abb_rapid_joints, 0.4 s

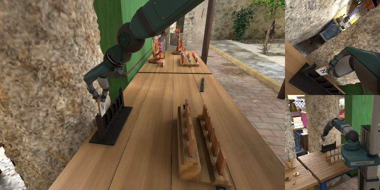R joints 73 73 50 14 -13, 300 -752 166, -9 -16 -98, 46 -88 10, 2, tips 16 36 125, 21 52 126, 4 53 125. Torso joints 791. Base. Camera 546 -333 387, -68 -60 -43, -65 76 -4
MoveAbsJ [72.8,72.6,49.9,13.8,-12.8], vmax, fine, tool0;
g_MoveTo 2.0;
Set_thumb [15.6,35.5,124.7];
Set_index [21.5,51.8,126.0];
Set_middle [4.3,53.3,124.9];
Set_torso [790.7];
Set_base [0.0,0.0,0.0];

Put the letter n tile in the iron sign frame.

MoveAbsJ [72.8,73.5,49.6,13.1,-12.8], vmax, fine, tool0;
g_MoveTo 0.0;
Set_thumb [19.2,52.1,119.3];
Set_index [19.9,39.2,120.9];
Set_middle [4.1,48.8,122.2];
Set_base [0.2,0.0,0.0];
